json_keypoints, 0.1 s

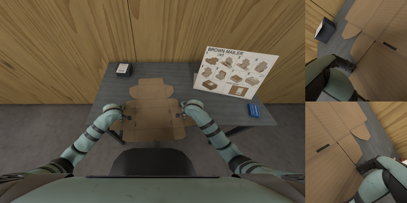R 424 -204 815, -7 -12 -99, 100 5 -8, 81, tips 13 -11 103, 17 89 104, 4 89 105. L 403 203 815, -8 12 -99, -100 -5 7, 81, tips 13 11 103, 18 -88 105, 4 -88 105. Base. Head 0 53. Camera 97 0 1425, 55 0 -83, 0 -100 0
{"right": {"points": [432.1, -189.2, 933.8, 373.6, -206.4, 818.9, 473.8, -201.7, 811.2], "thumb": [12.7, -10.6, 103.2], "index": [17.4, 89.1, 104.2], "middle": [3.8, 88.6, 105.4]}, "left": {"points": [412.0, 188.6, 933.4, 352.7, 200.2, 818.2, 452.9, 205.2, 811.0], "thumb": [12.7, 10.6, 103.2], "index": [17.9, -87.8, 104.7], "middle": [4.0, -87.7, 105.2]}, "base": [0.0, 0.0, 0.000], "head": [0.001, 0.920]}

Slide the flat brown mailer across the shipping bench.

{"right": {"points": [423.7, -190.0, 935.2, 364.3, -207.8, 820.8, 464.3, -202.2, 812.2], "thumb": [12.6, -10.3, 103.3], "index": [17.8, 89.0, 104.3], "middle": [3.8, 85.6, 106.4]}, "left": {"points": [403.6, 189.6, 934.7, 342.3, 201.3, 820.6, 442.4, 206.2, 811.6], "thumb": [12.7, 10.3, 103.3], "index": [17.8, -89.0, 104.3], "middle": [3.0, -85.5, 105.6]}, "base": [0.1, 0.0, 0.000]}
